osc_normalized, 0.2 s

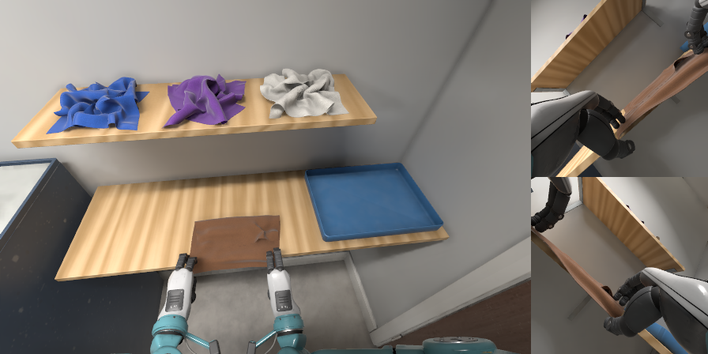R 380 -58 -7, 84 -1 -55, 55 0 84, 34, tips 15 22 124, 21 71 126, 4 71 125. L 378 148 -3, 65 -1 -76, -76 0 -65, 34, tips 15 -22 124, 21 -71 125, 4 -72 126. Base. Camera 124 -9 612, 67 -8 -74, -12 -99 0

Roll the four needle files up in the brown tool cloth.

[-0.001, 0.000, 0.016, 0.000, 0.000, 0.000, 0.47, 0.001, 0.013, 0.000, 0.000, -0.020, 0.000, 0.000, -0.018, 0.000, 0.004, -0.001, 0.018, 0.000, -0.008, 0.000, 0.44, 0.001, -0.010, 0.000, 0.000, 0.018, 0.000, 0.000, 0.017, -0.004, 0.000, 0.000, 0.000]
